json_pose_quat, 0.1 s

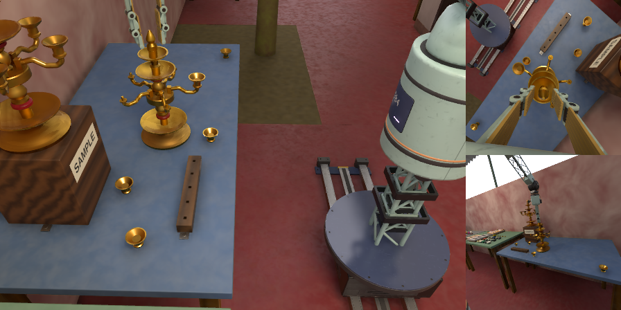R 868 -56 356, 0 0 -100, 87 50 0, 50. Base. Camera 595 912 784, 3 -74 -67, -100 -4 0
{"arm": {"position": [0.868, -0.056, 0.356], "rotation": [0.000, 0.499, 0.866, -0.001], "gripper": 0.050}, "base": [0.000, 0.000, 0.000]}

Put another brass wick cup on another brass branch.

{"arm": {"position": [0.867, -0.054, 0.379], "rotation": [0.000, 0.499, 0.867, -0.001]}}
